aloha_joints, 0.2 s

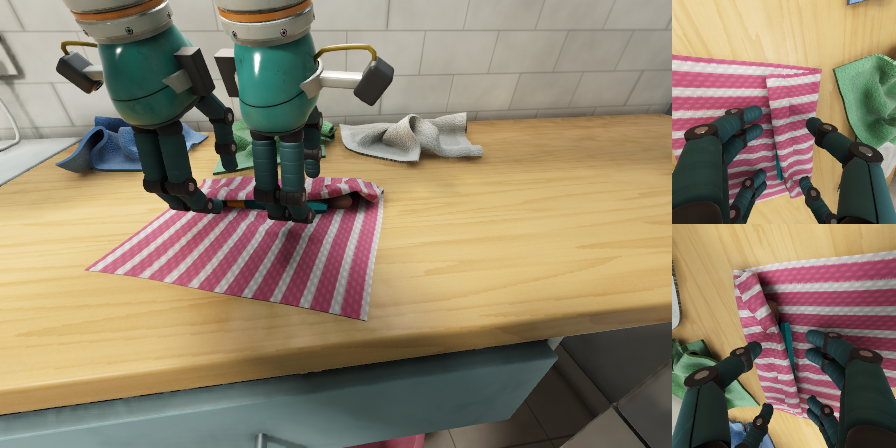R joints 86 33 -75 99 67 -92 -74, 470 -36 916, 27 -12 -95, -88 37 -30, 48, tips 0 -34 146, 12 32 147, -12 32 147. L joints 104 45 -101 100 -97 54 58, 505 60 917, 28 -12 -95, 88 -36 30, 48, tips 0 33 146, 12 -32 147, -12 -32 147. Torso joints 485. Base. Head -11 35. Camera 195 -17 1059, 80 -16 -57, -19 -98 0
[1.810, 0.789, -1.766, 1.747, -1.684, 0.942, 1.006, 0.38, 0.000, 0.033, 0.146, 0.012, -0.032, 0.147, -0.012, -0.032, 0.147, 1.504, 0.577, -1.302, 1.731, 1.165, -1.603, -1.286, 0.38, 0.000, -0.034, 0.146, 0.012, 0.032, 0.147, -0.012, 0.032, 0.147, 0.485, 0.000, 0.000, 0.000, -0.193, 0.609]

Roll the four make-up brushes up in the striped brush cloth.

[1.812, 0.771, -1.759, 1.712, -1.640, 0.967, 0.977, 0.55, 0.000, 0.044, 0.146, 0.012, -0.043, 0.146, -0.012, -0.042, 0.147, 1.498, 0.586, -1.290, 1.714, 1.188, -1.590, -1.322, 0.56, 0.000, -0.045, 0.146, 0.012, 0.043, 0.147, -0.012, 0.043, 0.147, 0.485, 0.000, 0.000, 0.000, -0.193, 0.609]
